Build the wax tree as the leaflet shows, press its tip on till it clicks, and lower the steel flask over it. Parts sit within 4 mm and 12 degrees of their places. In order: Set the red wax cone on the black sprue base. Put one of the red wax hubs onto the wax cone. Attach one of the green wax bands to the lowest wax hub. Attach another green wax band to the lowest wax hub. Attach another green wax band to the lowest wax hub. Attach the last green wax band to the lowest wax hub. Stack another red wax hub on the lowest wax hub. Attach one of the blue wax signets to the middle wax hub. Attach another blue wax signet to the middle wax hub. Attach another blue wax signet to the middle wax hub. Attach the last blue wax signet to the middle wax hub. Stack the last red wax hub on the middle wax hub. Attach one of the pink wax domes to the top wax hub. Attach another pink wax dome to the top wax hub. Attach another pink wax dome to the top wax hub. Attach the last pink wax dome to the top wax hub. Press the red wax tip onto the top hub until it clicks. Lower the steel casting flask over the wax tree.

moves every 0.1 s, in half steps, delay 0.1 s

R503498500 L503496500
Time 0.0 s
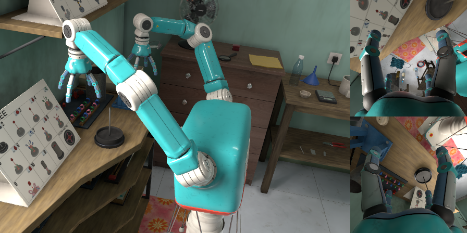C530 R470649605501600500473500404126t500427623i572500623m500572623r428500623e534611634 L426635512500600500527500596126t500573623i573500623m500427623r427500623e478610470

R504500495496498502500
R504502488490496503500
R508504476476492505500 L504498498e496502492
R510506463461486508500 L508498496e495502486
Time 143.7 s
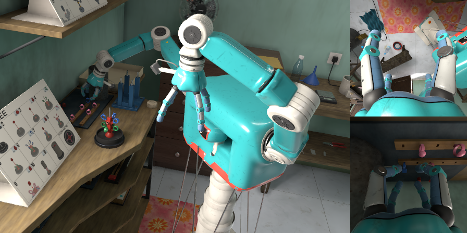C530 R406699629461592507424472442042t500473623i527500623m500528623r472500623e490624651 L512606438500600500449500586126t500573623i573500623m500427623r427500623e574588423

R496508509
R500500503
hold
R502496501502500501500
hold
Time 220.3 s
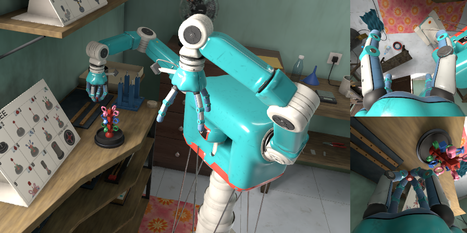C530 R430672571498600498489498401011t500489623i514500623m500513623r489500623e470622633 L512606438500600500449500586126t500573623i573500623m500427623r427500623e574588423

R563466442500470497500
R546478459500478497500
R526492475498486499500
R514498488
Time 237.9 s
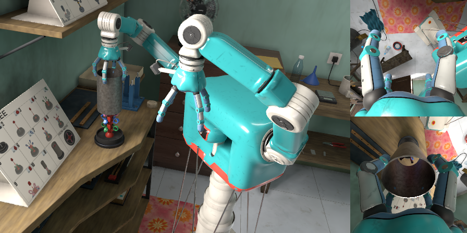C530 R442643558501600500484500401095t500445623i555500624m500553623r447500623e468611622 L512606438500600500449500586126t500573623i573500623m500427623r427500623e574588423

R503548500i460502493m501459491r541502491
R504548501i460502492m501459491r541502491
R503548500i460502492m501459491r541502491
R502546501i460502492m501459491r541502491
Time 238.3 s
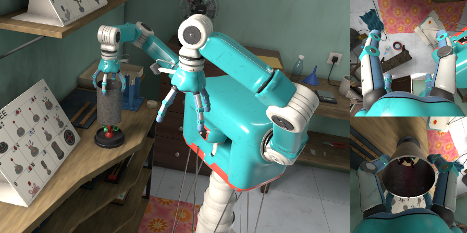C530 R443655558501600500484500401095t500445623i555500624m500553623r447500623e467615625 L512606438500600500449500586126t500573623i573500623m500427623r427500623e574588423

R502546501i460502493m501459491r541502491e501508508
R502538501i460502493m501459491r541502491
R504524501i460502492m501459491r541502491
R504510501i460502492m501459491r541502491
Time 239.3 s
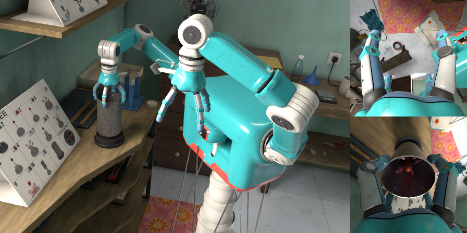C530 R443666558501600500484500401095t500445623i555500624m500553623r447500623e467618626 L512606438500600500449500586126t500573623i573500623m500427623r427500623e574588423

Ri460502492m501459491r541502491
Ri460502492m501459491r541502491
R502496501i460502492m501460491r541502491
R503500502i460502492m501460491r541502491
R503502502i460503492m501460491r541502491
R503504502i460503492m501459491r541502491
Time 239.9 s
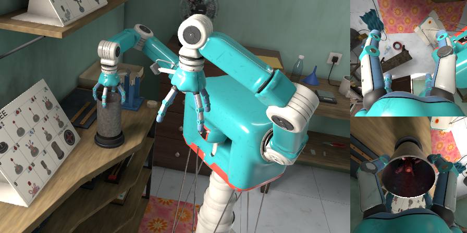C530 R443667558501600500484500401095t500445623i555500624m500553623r447500623e467618626 L512606438500600500449500586126t500573623i573500623m500427623r427500623e574588423

R503504502i460503492m501460491r541503491
R502504501i460503492m501460491r541503491
R503502500i460503492m501460491r541503491
R503502500i460503492m501460491r541503491
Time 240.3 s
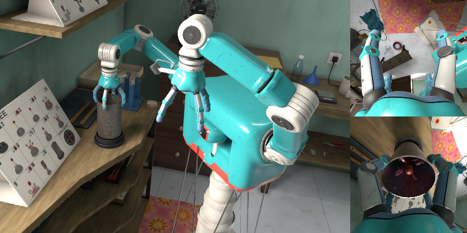C530 R443670559501600500484500401095t500445623i555500624m500553623r447500623e467619627 L512606438500600500449500586126t500573623i573500623m500427623r427500623e574588423

R503502500i460503492m501460491r541503491
R502504501i460503492m501460491r541503491
R502504501i460503492m501460491r541503491
R502502501i460503492m501460491r540503491
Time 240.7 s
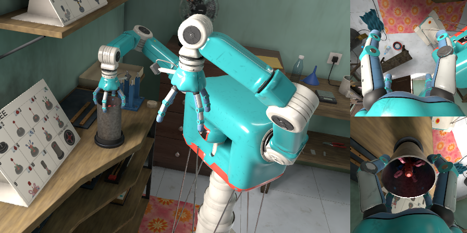C530 R443672559501600500484500401095t500445623i555500624m500553623r447500623e466619627 L512606438500600500449500586126t500573623i573500623m500427623r427500623e574588423

R503502500i460503492m501460491r540503491
R503500500i460503492m501460491r540503491
R502492501i460503492m501460491r540503491
Ri460503492m501460491r541503491
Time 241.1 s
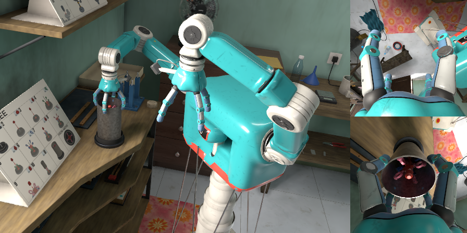C530 R443673559501600500484500401095t500445623i555500623m500553623r447500623e466620627 L512606438500600500449500586126t500573623i573500623m500427623r427500623e574588423

Ri460503492m501460491r541503491
Ri460503492m501460491r540503491
Ri460503492m502460491r540503491
Ri460503492m502460491r540503491
R503496500t500518500i473502498m501473497r527502497
Rt500504500i494501500m500493500r507501500
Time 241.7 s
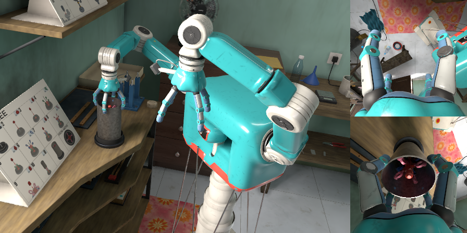C530 R443673559501600500484500401095t500445623i555500623m500553623r447500623e466620627 L512606438500600500449500586126t500573623i573500623m500427623r427500623e574588423

Rt500499500i501500500m500501500r499500500
Rt500498500i502500500m500502500r498500500
Rt500497500i503500500m500503500r497500500
Rt500495500i505500500m500505500r495500500
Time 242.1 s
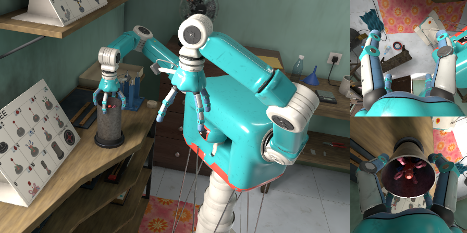C530 R443673559501600500484500401099t500442623i557500623m500555623r444500623e466620627 L512606438500600500449500586126t500573623i573500623m500427623r427500623e574588423

Rt500493500i507500500m500507500r493500500
Rt500496500i504500500r495500500
Rt500499500
hold
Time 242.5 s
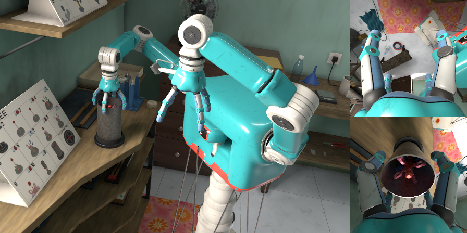C530 R443673558501600500484500401112t500437623i563500624m500562623r438500623e466620627 L512606438500600500449500586126t500573623i573500623m500427623r427500623e574588423

Rt500501500
hold
R502498501
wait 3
R502486501
R502474501
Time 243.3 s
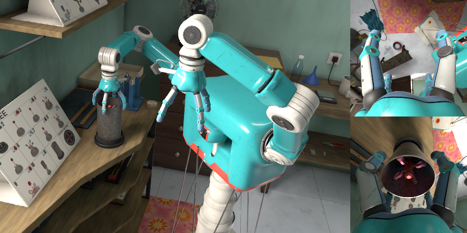C530 R443672559501600500484500401112t500437623i563500624m500562623r438500623e466619627 L512606438500600500449500586126t500573623i573500623m500427623r427500623e574588423

R507460500
R517452498
R540450493
R568456489
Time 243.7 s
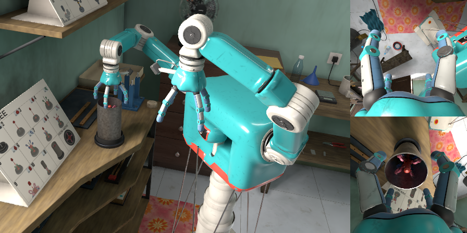C530 R447663558501600500484500401112t500437623i563500624m500563623r438500623e467617627 L512606438500600500449500586126t500573623i573500623m500427623r427500623e574588423

R588458486
R596460485
R592464484
R578472486e507474488
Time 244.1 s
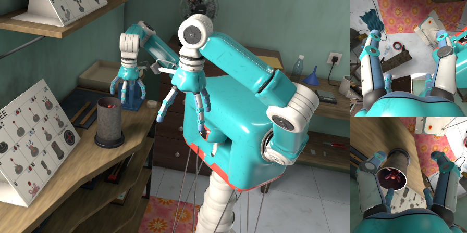C530 R467655554501600500484500401112t500437623i563500624m500563623r438500623e469613625 L512606438500600500449500586126t500573623i573500623m500427623r427500623e574588423

R553480492
R531486496
R514492498
R506496499
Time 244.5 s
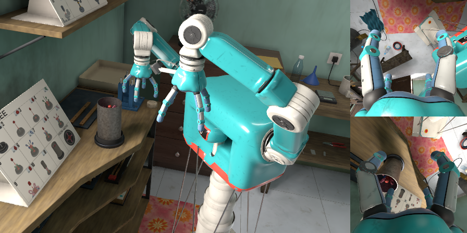C530 R475652553501600500484500401112t500437623i563500624m500563623r438500623e470609624 L512606438500600500449500586126t500573623i573500623m500427623r427500623e574588423

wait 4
R500498500
R498498499
hold
hold
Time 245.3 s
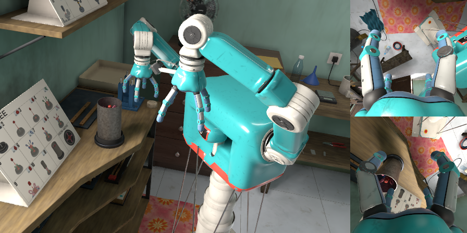C530 R475652552501600500484500401112t500437623i563500624m500563623r438500623e470609624 L512606438500600500449500586126t500573623i573500623m500427623r427500623e574588423

hold
hold
hold
hold
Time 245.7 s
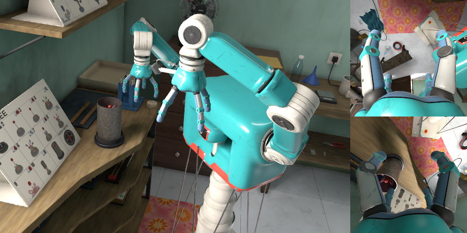C530 R475652552501600500484500401112t500437623i563500624m500563623r438500623e470609624 L512606438500600500449500586126t500573623i573500623m500427623r427500623e574588423

hold
hold
hold
hold
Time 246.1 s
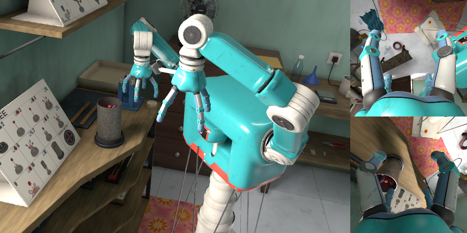C530 R475652552501600500484500401112t500437623i563500624m500563623r438500623e470609624 L512606438500600500449500586126t500573623i573500623m500427623r427500623e574588423

done
